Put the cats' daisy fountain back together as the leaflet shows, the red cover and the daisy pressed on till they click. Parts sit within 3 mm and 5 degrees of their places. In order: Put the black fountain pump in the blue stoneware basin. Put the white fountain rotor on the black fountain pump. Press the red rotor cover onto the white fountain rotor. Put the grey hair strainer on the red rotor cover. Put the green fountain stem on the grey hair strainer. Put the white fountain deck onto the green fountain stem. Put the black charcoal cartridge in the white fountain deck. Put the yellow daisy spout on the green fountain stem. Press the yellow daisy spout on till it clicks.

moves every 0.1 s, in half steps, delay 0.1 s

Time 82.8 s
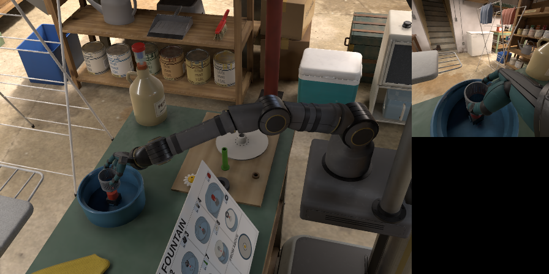C542 R407734471439574470456500590032t512514604i513580606m505538552e526687478

R500554500
R502534501
hold
hold
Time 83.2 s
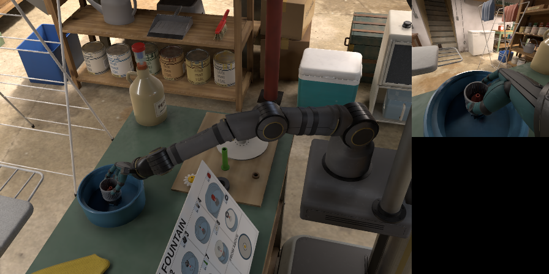C542 R407743470439573469455500589032t513514604i513580606m505538552e524692477

hold
hold
hold
hold
R502498501
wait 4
R502500501501500498500
R502504501
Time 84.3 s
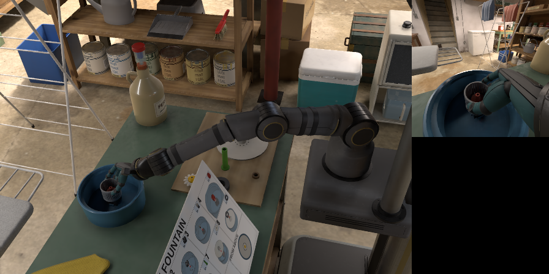C542 R407743470439573470455500589032t513514604i513580606m505538552e524692477

R502508501503500499500
R501510503
R501510503
R501512503t499509499
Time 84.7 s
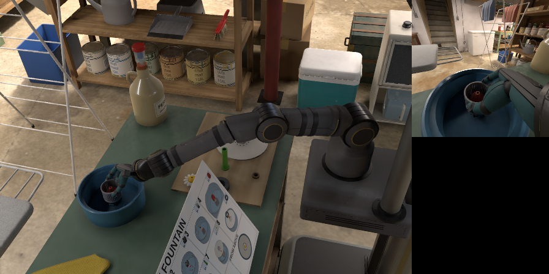C542 R407745470440574470455499589032t513514604i513580606m505538552e524693477

R502510501
R500510500
R500510500
R501512503e498508492
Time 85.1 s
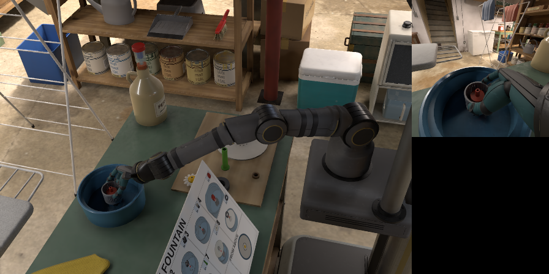C542 R407747470440574470455499589032t512514604i513580606m505538552e524694476

R501512503
R501512503t502509499i500493501
R502510501
R502510501
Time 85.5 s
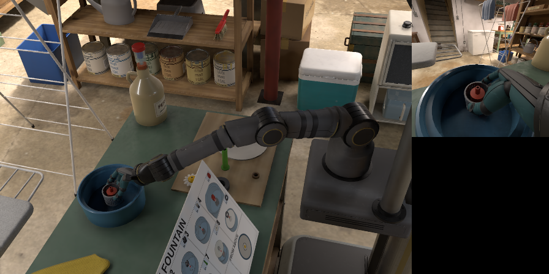C542 R407749470440574470455499589032t512515604i513580606m505538552e524695475

R502510501i500491501
R501510503
hold
hold
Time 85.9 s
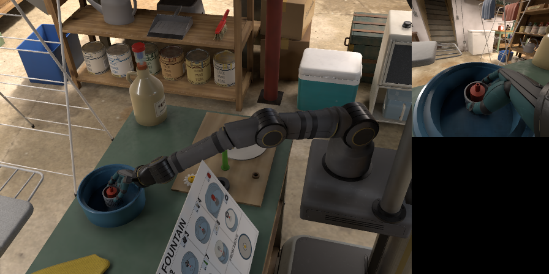C542 R407751470440574470455499589032t513514604i513580606m505538552e523696475

hold
Rt500507499i500494501
R499498502t500502500i500498501
R498496504t500499500i500501500
R499492506t500498500i500501500
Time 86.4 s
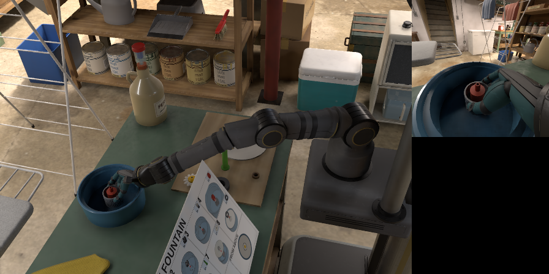C542 R407751470440574470455499589033t513514605i513581606m505538552e523696475

R506480510t500498500
R515464515t500499500i500502499
R524450524499506502500t500493500i500506498m500500502
R532442533499514502500t500484500i500508498m500500505
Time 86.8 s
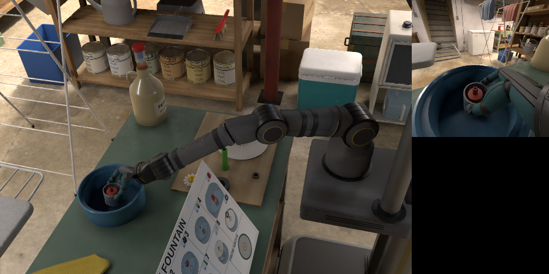C542 R408747472439574470455499589036t513511605i513581606m505538552e524693476

R550448551501522503500t500485500m500499507
R569458571500528504500t500490500i500505499m500499506
R587470584500530504500i500499500m500500505e552412475
R594474588499532506500i500497501m500500503e553422474
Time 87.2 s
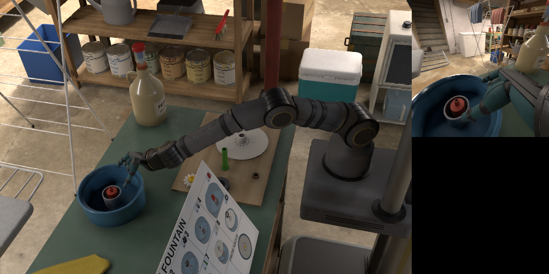C542 R417739481434572478467498594054t513496605i513589604m505536559e529679475

R597478586502532505500i500497501m500500502
R599480582502534505500i500498500
R606482574502534505500m500500501
R611484564499534506500
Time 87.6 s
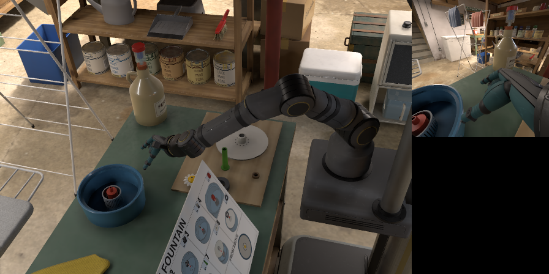C542 R433735496429570491485497599051t513495605i513582606m505536562e539666471

R618486551501534507500
R623488538501536507500
R626488524502536505500
R627490508500536504500
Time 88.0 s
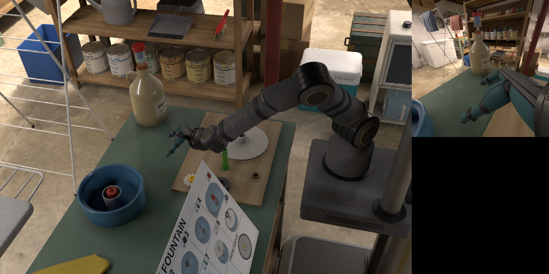C542 R456732505425566508508497600050t513495605i513579607m505537562e552655469

R627494495500534504500e564464500
R627496483502532505500
R627500474502532505500
R624502471502534505500
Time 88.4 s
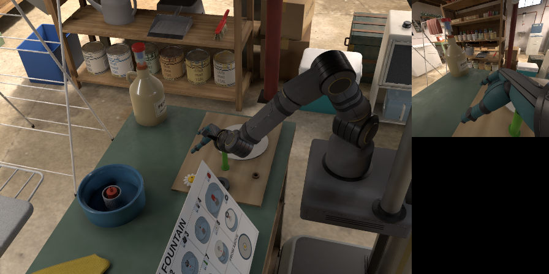C542 R475731504425563520524498597050t513495605i513579607m505537562e560650470

R623510468500534504500
R616520469502534505500
R593538474502534505500
R561556483502530505500
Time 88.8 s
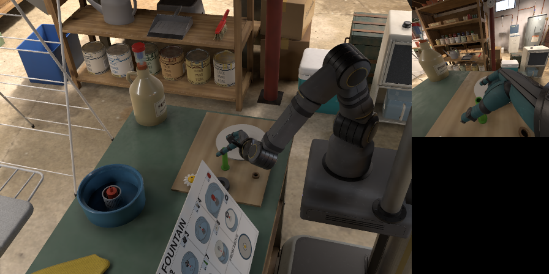C542 R498734498429560536545499589050t513495605i513579607m505537562e568647470

R527562492500524504500
R504556500499516502500
R496536503
hold
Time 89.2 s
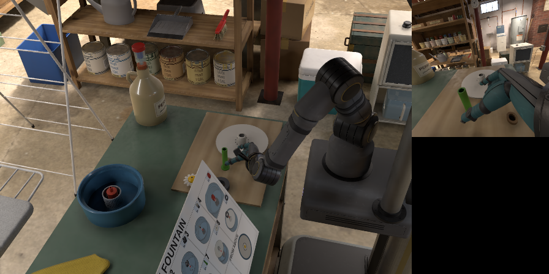C542 R501743498432558544554500584050t513495605i513579607m505537562e562651463

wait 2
Rt500501500
Rt500507500i500498499
Rt500510500i500494499
Rt500510499
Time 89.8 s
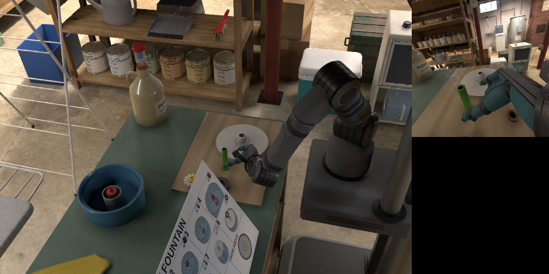C542 R501744498432559544555500584043t513501605i513576607m505537562e561653462

Rt500508499
Rt500509500i500496499
Rt500508500i500491499
Rt500503500
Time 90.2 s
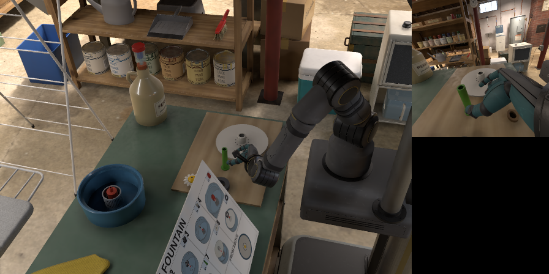C542 R501744498432559544555500584031t513510605i513571606m505537562e561653462

Rt500502500i500496500
Rt500499500i500499500
Rt500504500i500495500m500500499
Rt500501500i500498500m500500501
Rt500504500i500496500m500500499
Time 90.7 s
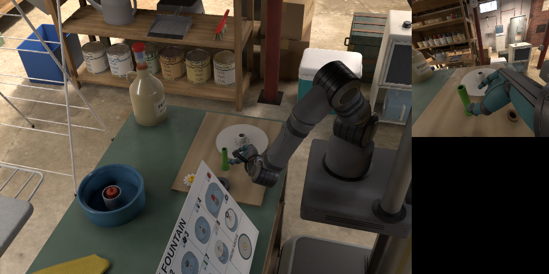C542 R501744498432559544555500584023t513514605i513563605m505537562e561653462

Rt500501500i500501500m500500501
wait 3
R487510511t500501500
R474522520t500505499i500495499m500500499
R464530526502502501500t500501500i500498500
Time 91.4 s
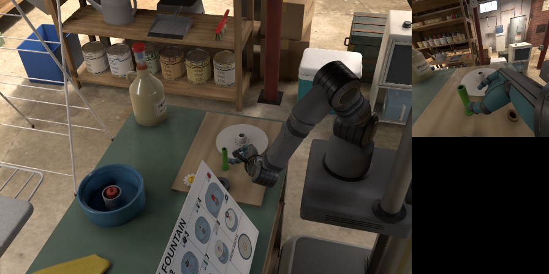C542 R501744498432559544555500584022t513516605i513563605m505537563e560653462

R466530525t500505499i500495499e467530478
R477520517t500499500i500501500e480522483
hold
Ri500502501m500500501
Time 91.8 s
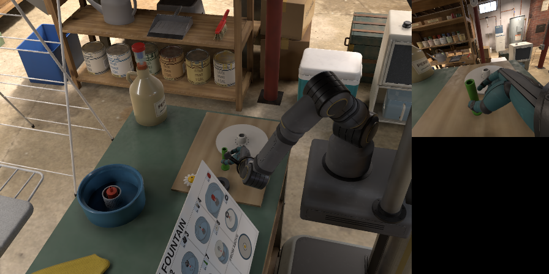C542 R495749502433558546556499583016t513519604i513559605m505536562e555658459

hold
hold
R499500502497498501500t500504500i500495500
Ri500494500
R499502502t500504500
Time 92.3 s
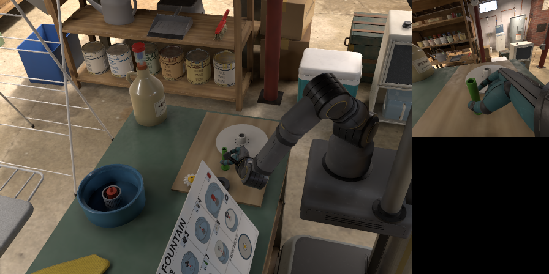C542 R495749502432558545555500583017t513519604i513560606m505536563e555658458

Rt500504500i500494500
Ri500494500
Rt500503500i500494500
Rt499503500i500494500
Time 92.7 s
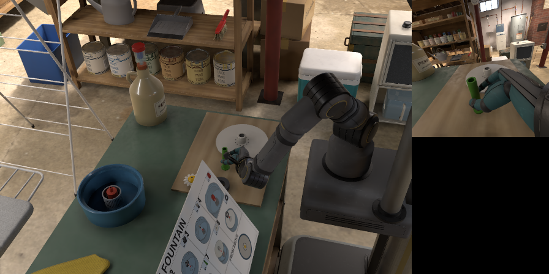C542 R495750502432558544555501584008t513523604i513552606m505536563e555658458

Rt500504500i501494500
Rt500503499i501495498m500500499
Rt501509498i502490496m500500498
Rt501515495i502485493m500500497
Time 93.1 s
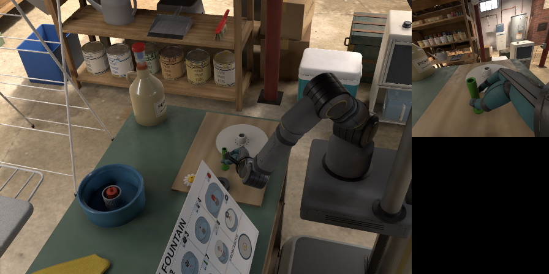C542 R495750502432558544555501584007t513523605i514550606m505536562e555658458

Rt501516495i502485494
Rt502518494m500500497
R499488502
R501468503t502517495i503485494m500500497
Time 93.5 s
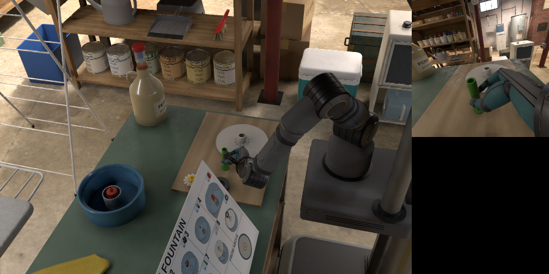C542 R495750502432558544555501584006t513525604i513549605m505537559e555658458

R487448502500492500500t502516495
R465440502500482500500
R432442500500472500500m500500497
R402452500500466500500
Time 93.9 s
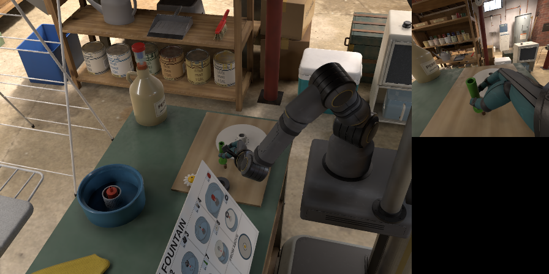C542 R490740502429559538548501588005t513525604i515549605m505537556e559653464

R383460499500462500500
R372466498500460500500m500500498
R370470492500460500500
R371474488499460502500
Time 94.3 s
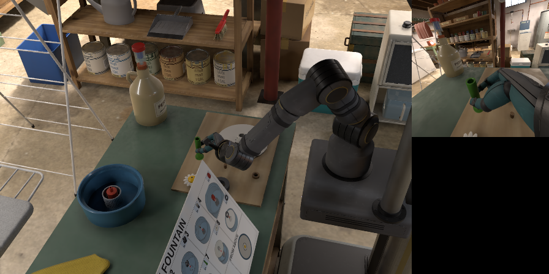C542 R471735501423559524530501595006t513525604i515549605m505537554e557653465

R372476482499460502500e459526496
R371478475499460502500e457530495
R373480467500460500500t503516495m500501499
R375484459500460500500
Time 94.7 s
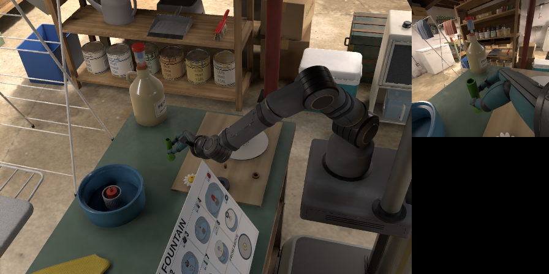C542 R447730496419559503505501600006t513525604i515549605m505537553e548659465

R380486450499460502500
R382488442499460502500
R384492436499460502500
R384494432499460502500
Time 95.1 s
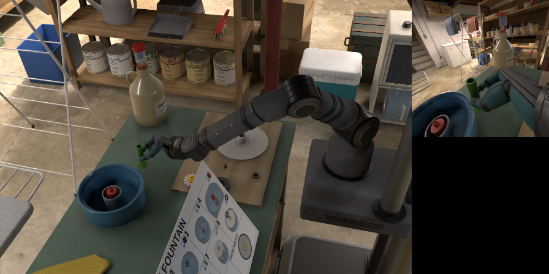C542 R426728485421559485482501598006t513525604i515549605m505538552e539667468

R391500433497460501500
R401504439497462501500t504516495
R424514455497468501500
R454528476499476502500
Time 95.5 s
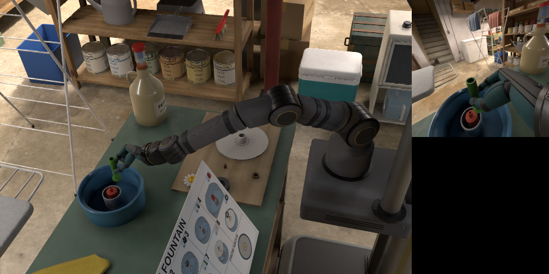C542 R411729475425559470463501593006t514525604i515549605m505538552e532675472

R480532491499484502500
hold
hold
hold
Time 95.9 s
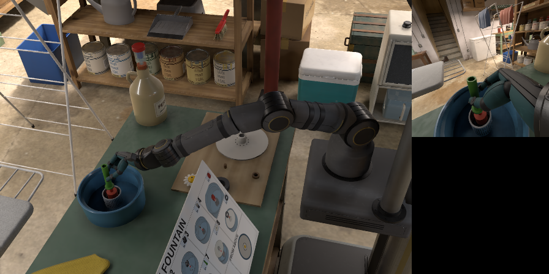C542 R407733473428559463455501589006t516525604i515549605m505538552e528682475

hold
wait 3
R500500500503500499500
R500500500510500498500
R500504500513500498500t500516494
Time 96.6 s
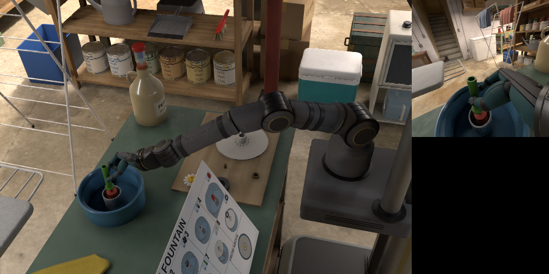C542 R407733472428559463455501589006t516525604i515549605m505538552e528682475

R502506501
R501510503
R501510503
R501510503
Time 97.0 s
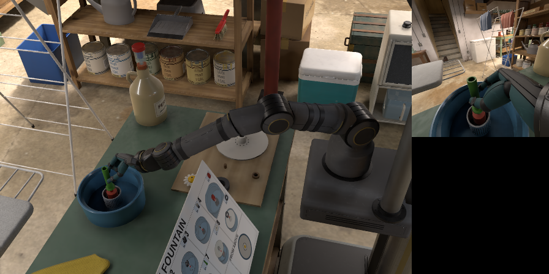C542 R407735473429562466455496589006t515525604i515549605m505538552e527683474

R502510501
R502512501
R502512501
R499512502
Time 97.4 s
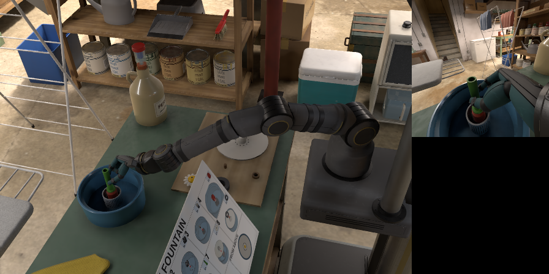C542 R407737473429562466455496589006t514525604i515549605m505538552e527685474

R499510502
R499508502
hold
R502502501
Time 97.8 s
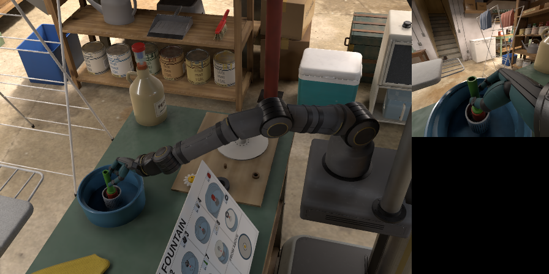C542 R406739473429562466455496589006t515525604i515549605m505538552e526686474

hold
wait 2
Rt501508498i500492497
R502498501t500499500i500499500
Ri500501500
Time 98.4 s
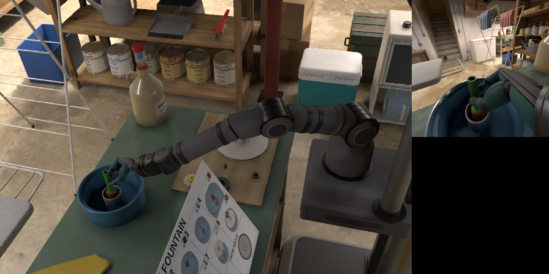C542 R407739473429561466455496589006t515525604i514550606m505538552e527686473

R501494503t500498500i501501500
R508482506t500498500i500502500
R518468512500502500500t500497500i500502500
R530454516500508500500t499492500i499511499m500499504e525450486
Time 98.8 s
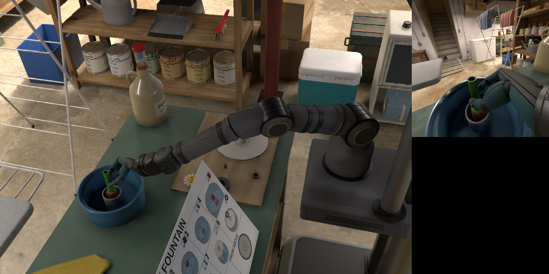C542 R407737473429562466455497589010t515522604i515552606m505538552e528683473

R540450523500518500500t499487501i499515500m500500505
R557462537500528500500t499482501i499519500m500500506
R579478556499538502500t499487500m500500505
R594494570499542502500t499494500i499508500m500500504
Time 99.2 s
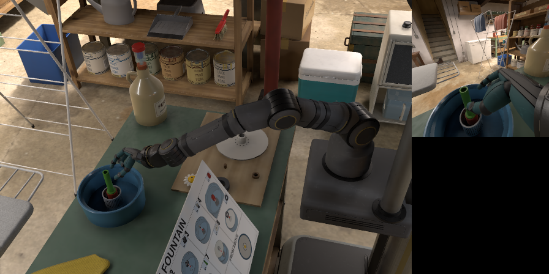C542 R415730477425561474465496594032t514508605i514569606m505537558e534673469

R602502577499544502500m500499504
R605506576500542500500
R606508574500542500500
R607510571500542500500e540466489
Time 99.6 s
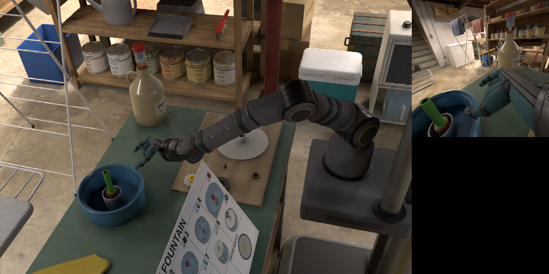C542 R429730489421560491486497599037t513505605i513574606m505536562e540666467

R607512568500544500500e537470490
R609514564500544500500
R610514561499544502500
R612516557499542502500
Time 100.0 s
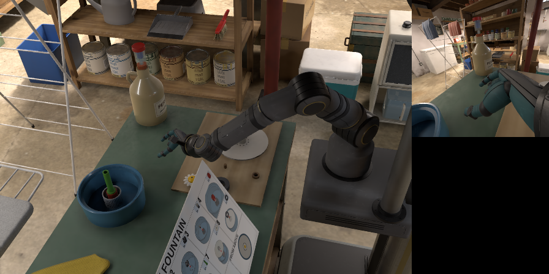C542 R450732502421560512513497599037t513505605i513574606m505536562e548659465

R614516554500542500500
R614518549500542500500
R617520544500544500500
R618522538500544500500
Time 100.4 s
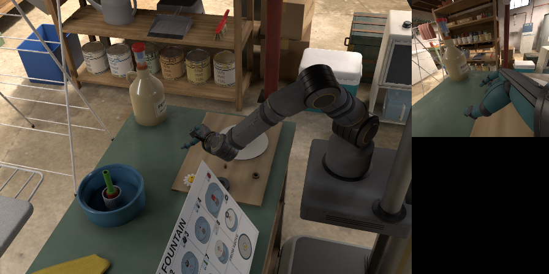C542 R467734511425559529534498594037t513505605i513574606m505536562e552656466

R620524534500544500500
R619524531500542500500e517490498
R620524530499542502500
R618526529499542502500
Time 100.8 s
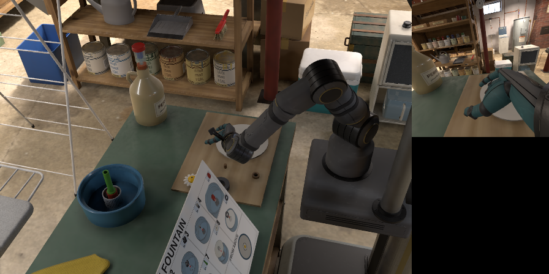C542 R488738517433559546556498583037t513505605i513574606m505536562e555654467

R615528527499542502500
R603530523498540499500
R586532521498536499500
R554536517498528499500
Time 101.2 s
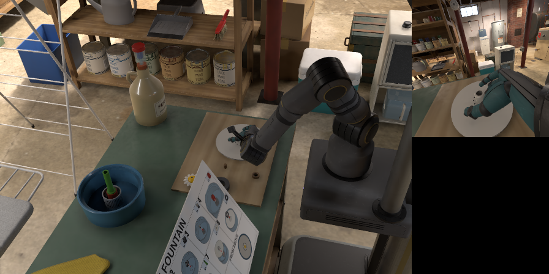C542 R510743522447558562576500565037t513505605i513574606m505536562e557653467

R524538515500520500500
R504528509500512500500
R500516504
hold
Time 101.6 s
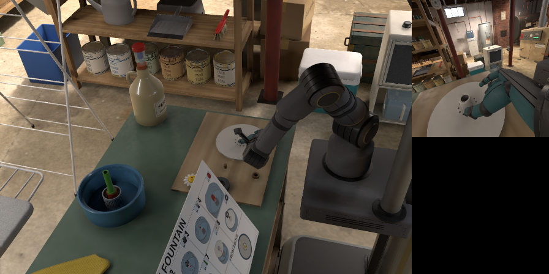C542 R515749525454558567583500556037t513505605i513574606m505536562e552656465

hold
hold
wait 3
R491510518t500504500i500497500
R481522531498500499500
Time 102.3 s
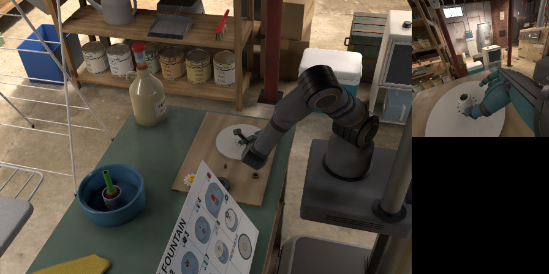C542 R515749525455558567583500556037t513505605i513574606m505536562e552657465

R476530541
R476530537t500503500i500497500
R484520526500498500500t500503500i500497500
hold
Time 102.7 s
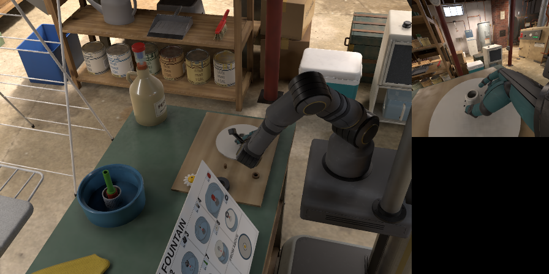C542 R511754531455559567583500556031t513509605i513570606m505536562e546661465

Rt500503500i500496500
R499500502t500504500
Ri500495500
Rt500504500i500495500
Rt500504500i500494500
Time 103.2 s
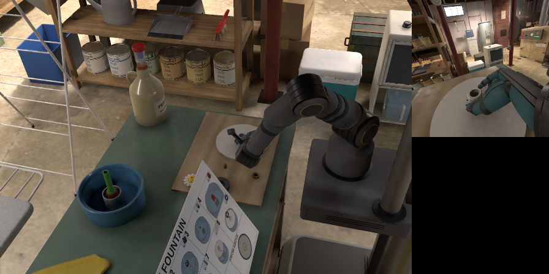C542 R510755531455559567583500556025t513513605i513566606m505536562e545662465

Rt500504500i500493500
Rt500504500i500493500
Rt500505500i500493500
Rt499500500i500493500
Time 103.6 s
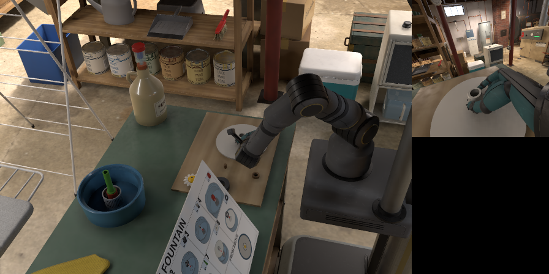C542 R510755531454559567583500556017t513517605i513558606m505536562e545662465

Rt499505499i500494498
Rt500511497i501488496m500500498
Rt501519495i502484494m500500497
hold
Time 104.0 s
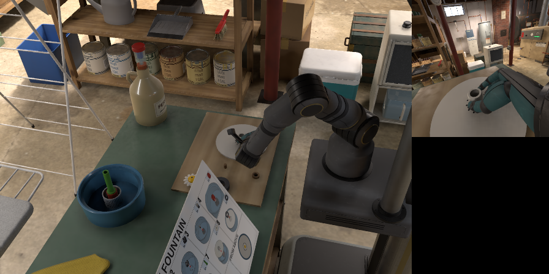C542 R510755531454559567583500556015t513518605i512555605m505536562e545662465

Rt501519495i503483494m500500497
R499500502m500500497
hold
Rt502517496m500500497
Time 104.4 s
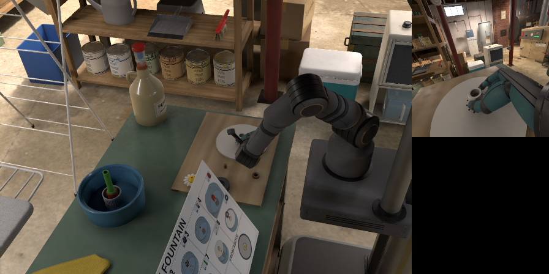C542 R510755531455559567583500556014t513519604i513555605m505536558e545662465

hold
hold
R499480502t501518496m500500498e514488499
R497458501500498500500
R482438495500488500500
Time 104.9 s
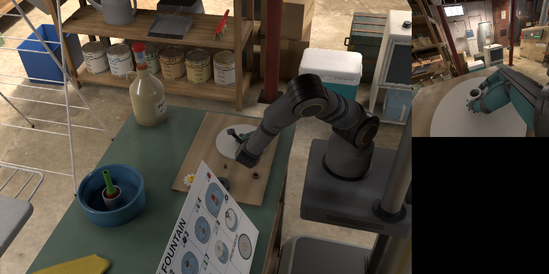C542 R510755531455559567583500556014t513518605i513555605m506536555e545662465

R463430489500478500500t502518495m500501498
R433430481500468500500
R409434475500462500500
R395440472500460500500
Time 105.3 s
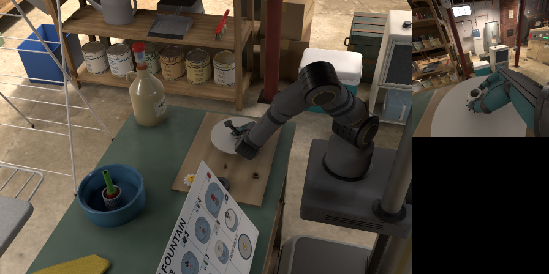C542 R504744529448559562576500565015t512519605i513555605m506537553e553655468

R390442469500460500500
R389446466502460501500
R388448463502460501500
R389450462501460503500
